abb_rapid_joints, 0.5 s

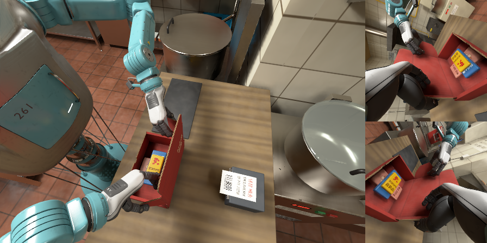R joints 53 50 -50 116 60 -55 -26, 511 -152 186, 49 -2 -87, 27 96 13, 37, tips 15 16 124, 21 69 125, 4 67 125. L joints 84 41 -90 114 47 -43 6, 511 55 186, 50 2 -87, -26 96 -13, 38, tips 15 -15 125, 21 -69 126, 4 -68 126. Torso joints 364. Camera 605 -188 649, -12 50 -85, 97 23 -1
T_ROB_R: MoveAbsJ [53.2,49.9,-50.3,116.2,60.4,-54.6,-26.3], vmax, fine, tool0;
T_ROB_R: g_MoveTo 36.9;
T_ROB_R: Set_thumb [14.7,16.1,124.1];
T_ROB_R: Set_index [21.0,68.7,125.1];
T_ROB_R: Set_middle [3.9,67.3,124.9];
T_ROB_L: MoveAbsJ [84.5,40.6,-90.1,114.0,47.0,-43.3,5.8], vmax, fine, tool0;
T_ROB_L: g_MoveTo 38.1;
T_ROB_L: Set_thumb [14.5,-15.4,124.6];
T_ROB_L: Set_index [20.9,-69.3,125.8];
T_ROB_L: Set_middle [4.0,-67.7,125.7];
Set_torso [363.7];

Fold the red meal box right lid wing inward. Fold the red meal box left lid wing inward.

T_ROB_R: MoveAbsJ [53.5,49.1,-50.7,116.9,60.6,-56.2,-25.2], vmax, fine, tool0;
T_ROB_R: g_MoveTo 27.7;
T_ROB_R: Set_thumb [15.1,17.0,124.1];
T_ROB_R: Set_index [21.0,59.7,125.6];
T_ROB_R: Set_middle [4.0,58.4,125.3];
T_ROB_L: MoveAbsJ [79.4,41.4,-88.7,119.1,31.6,-45.0,10.7], vmax, fine, tool0;
T_ROB_L: g_MoveTo 25.8;
T_ROB_L: Set_thumb [15.4,-16.3,124.6];
T_ROB_L: Set_index [20.9,-55.9,126.0];
T_ROB_L: Set_middle [4.0,-56.3,125.8];
